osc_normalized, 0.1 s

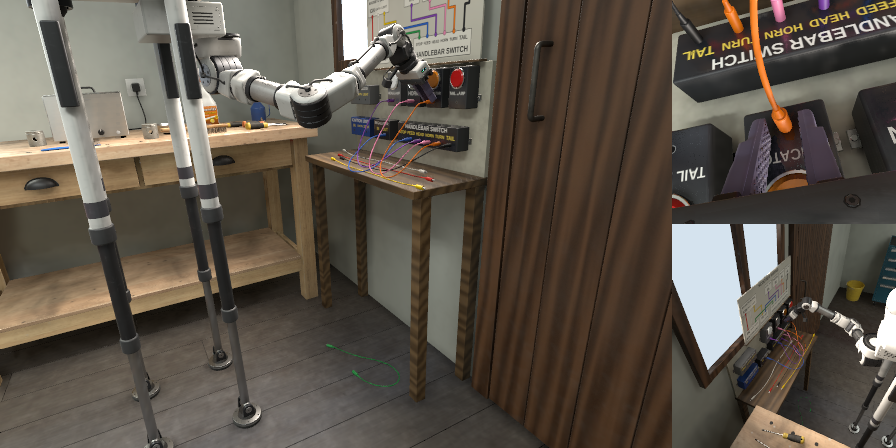R 821 -255 998, 63 -3 -77, 5 100 1, 24. Base. Camera -113 -1271 1061, 46 82 -33, 86 -50 -5

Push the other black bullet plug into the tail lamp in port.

[-0.049, 0.083, 0.017, -0.004, 0.013, 0.063, 0.56, 0.000, 0.000, 0.000]
